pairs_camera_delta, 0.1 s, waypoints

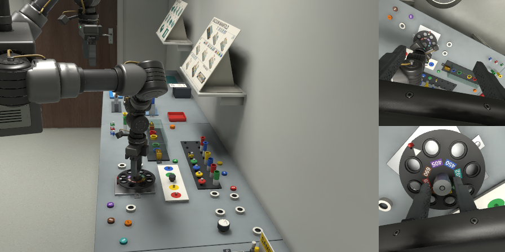R -209 175 1452, -7 92 39, 28 -36 89, 37. L -349 -235 1282, -7 92 39, -41 -38 83, 110. Base. Camera 808, 7 -92 -39

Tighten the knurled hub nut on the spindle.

R: position x=+0 y=+0 z=+0 rotation rx=+1.6 ry=-20.2 rz=-8.5 grip=-17 | L: position x=+0 y=+0 z=+0 | base forward=+0 left=+0 turn_left=+0.0
